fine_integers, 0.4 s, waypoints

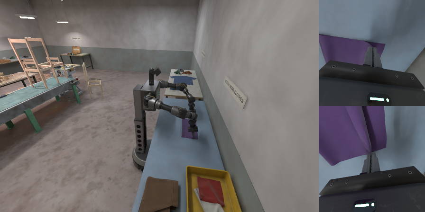R 614 -211 54, 19 -1 -98, 98 -3 19, 2. L 623 185 55, 19 0 -98, 98 -3 19, 2. Base. Camera 372 -1493 1180, -13 85 -50, 99 16 2
61369,-21138,5365,21486,20910,1924,199,62290,18479,5452,21490,20881,2041,210,0,0,0

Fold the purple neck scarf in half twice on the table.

62690,-21150,3005,21283,20724,2292,66,63575,18441,3093,21357,20739,2307,60,11,0,-2
